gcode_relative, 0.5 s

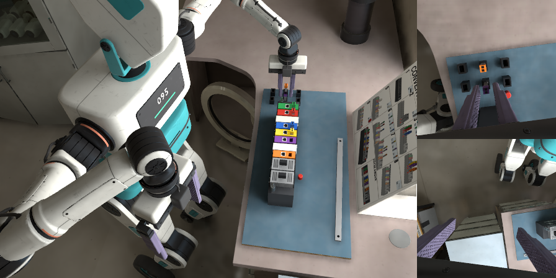R 360 -275 412, 0 0 -100, 0 100 0, 128. L 309 479 69, 0 0 -100, 95 32 0, 27. Base. Camera 658 -513 1138, -38 50 -78, 87 48 -11

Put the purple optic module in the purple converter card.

T2 G91 G1 X0.3 Y0.0 Z-1.6 A0.0 B0.0 C0.0 S0.0
